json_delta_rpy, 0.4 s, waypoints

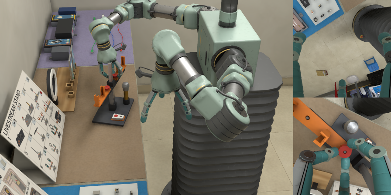R 479 -205 977, -18 1 -98, 13 99 -1, 22, tips 0 -16 144, 29 2 147, -5 11 142. L 303 350 1189, 0 0 -100, 0 -100 0, 142, tips 0 82 147, 71 -41 147, -71 -41 147. Base. Camera 433 1345 1959, -6 -81 -59, -100 8 -1

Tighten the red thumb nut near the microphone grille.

{"right": {"position": {"x": -2.0, "y": 1.0, "z": 0.7}, "rotation": {"roll": 0.0, "pitch": 0.2, "yaw": -0.1}, "grip": 0.25, "thumb": {"thumb_x": 0.0, "thumb_y": -9.3, "thumb_z": 2.3}, "index": {"index_x": -2.3, "index_y": 7.5, "index_z": -0.2}, "middle": {"middle_x": -15.2, "middle_y": 3.8, "middle_z": 3.9}}, "left": {"position": {"x": -0.8, "y": 0.2, "z": 0.1}, "rotation": {"roll": -0.1, "pitch": 0.0, "yaw": 0.0}}, "base": {"forward": -0.1, "left": -0.1, "turn_left": 0.0}}
